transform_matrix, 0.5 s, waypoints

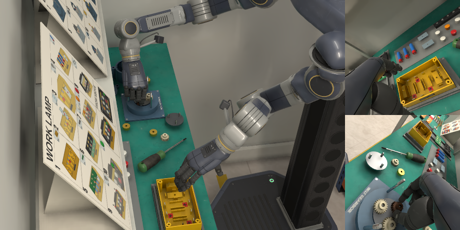R 487 -198 836, 0 0 -100, 1 100 0, 7, tips 15 31 124, 15 63 125, 7 43 74, -10 40 66, -22 39 59. L 426 247 939, 0 0 -100, -100 0 0, 96, tips 15 12 123, 21 -106 124, 4 -106 125, -13 -107 122, -28 -104 102. Base. Camera 794 1168 2146, -21 -68 -70, -96 27 3
right matrix: -1.000 0.007 -0.002 0.487 0.007 1.000 0.002 -0.198 0.002 0.002 -1.000 0.836; gripper: 0.007; thumb: 0.015 0.031 0.124; index: 0.015 0.063 0.125; middle: 0.007 0.043 0.074; ring: -0.010 0.040 0.066; little: -0.022 0.039 0.059
left matrix: 0.000 -1.000 0.000 0.426 -1.000 0.000 -0.002 0.247 0.002 0.000 -1.000 0.939; gripper: 0.096; thumb: 0.015 0.012 0.123; index: 0.021 -0.106 0.124; middle: 0.004 -0.106 0.125; ring: -0.013 -0.107 0.122; little: -0.028 -0.104 0.102
base: 0.000 0.000 0.000

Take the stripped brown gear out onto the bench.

right matrix: -1.000 0.007 -0.002 0.486 0.007 1.000 0.002 -0.198 0.002 0.002 -1.000 0.852; gripper: 0.000; thumb: 0.016 0.037 0.123; index: 0.016 0.056 0.123; middle: 0.007 0.043 0.070; ring: -0.010 0.040 0.062; little: -0.021 0.039 0.056
